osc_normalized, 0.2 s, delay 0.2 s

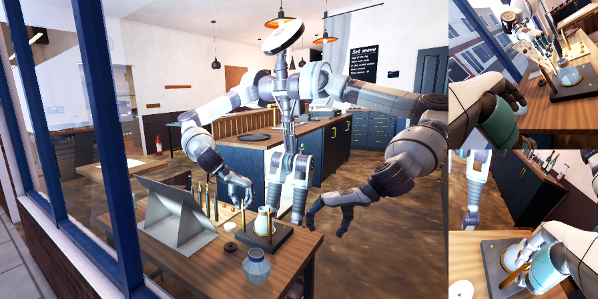R 569 86 879, -3 1 -100, -73 68 3, 5, tips 21 44 153, 34 71 154, 9 69 154. L 569 432 892, 13 -23 -96, -47 84 -26, 68, tips 21 -14 153, 34 -102 155, 9 -102 154. Base. Camera 1310 658 1338, -73 -65 -22, -65 76 -6

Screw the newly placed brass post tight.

[-0.004, 0.001, 0.000, 0.005, 0.004, -0.361, 1.00, 0.000, 0.000, 0.000, 0.000, 0.000, 0.000, 0.000, 0.000, 0.000, 0.000, 0.000, 0.000, 0.000, 0.000, 0.000, -0.14, 0.000, 0.000, 0.000, 0.000, 0.000, 0.000, 0.000, 0.000, 0.000, 0.000, 0.000, 0.000]
